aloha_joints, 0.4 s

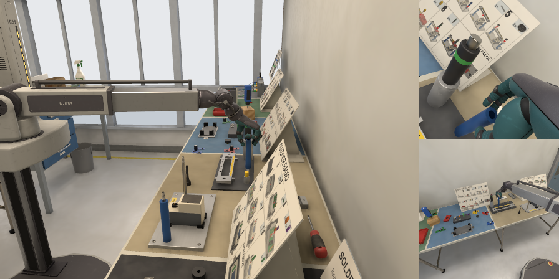R joints -15 87 296 4 -51 -6, 898 253 123, 0 0 -100, 94 33 0, 34, tips 15 24 122, 24 73 123, 6 73 123, -8 31 78, -18 32 70. Torso joints 678. Base. Camera 913 -994 587, -14 93 -34, 99 13 -3
[-0.261, 1.526, 0.296, 0.065, -0.884, -0.103, 0.37, 0.015, 0.024, 0.122, 0.024, 0.073, 0.123, 0.006, 0.073, 0.123, -0.008, 0.031, 0.078, -0.018, 0.032, 0.070, 0.678, 0.000, 0.000, 0.000]

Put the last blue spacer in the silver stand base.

[-0.261, 1.526, 0.296, 0.065, -0.883, -0.102, 0.28, 0.015, 0.027, 0.122, 0.024, 0.068, 0.123, 0.006, 0.068, 0.123, -0.009, 0.031, 0.077, -0.018, 0.032, 0.071, 0.678, 0.000, 0.000, 0.000]
